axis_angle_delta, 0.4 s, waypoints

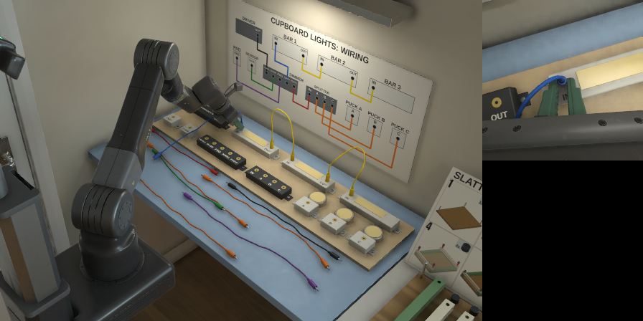R 770 226 59, 54 -13 -83, -23 -97 0, 11. Camera -469 -955 1233, 57 54 -61, 69 -72 1

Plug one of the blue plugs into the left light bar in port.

position: -0.1 -0.1 -1.0; rotation: 0.01 1.00 0.01 0.8; gripper: 0.0
